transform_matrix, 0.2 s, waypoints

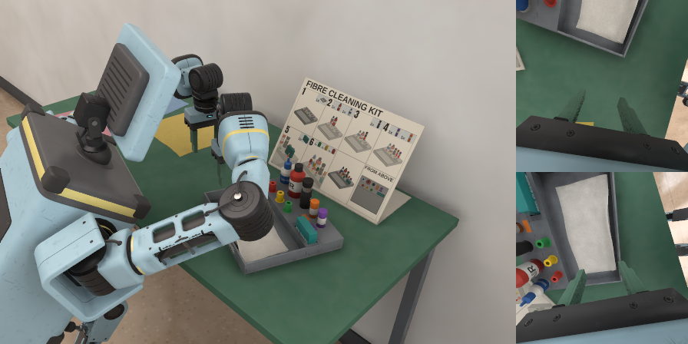R 485 -85 144, 1 0 -100, -100 0 -1, 58. L 483 95 145, 0 0 -100, -100 -3 0, 59. Base. Camera -20 -1082 920, 42 72 -56, 88 -47 6
right matrix: 0.003 -1.000 0.005 0.485 -1.000 -0.003 -0.003 -0.085 0.003 -0.005 -1.000 0.144; gripper: 0.058
left matrix: 0.026 -1.000 0.000 0.483 -1.000 -0.026 0.000 0.095 0.000 0.000 -1.000 0.145; gripper: 0.059
base: 0.000 0.000 0.000

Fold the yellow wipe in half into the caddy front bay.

right matrix: 0.003 -1.000 0.005 0.486 -1.000 -0.003 -0.003 -0.085 0.003 -0.005 -1.000 0.144
left matrix: 0.026 -1.000 0.000 0.483 -1.000 -0.026 -0.001 0.096 0.001 0.000 -1.000 0.145
base: 0.002 0.032 0.029
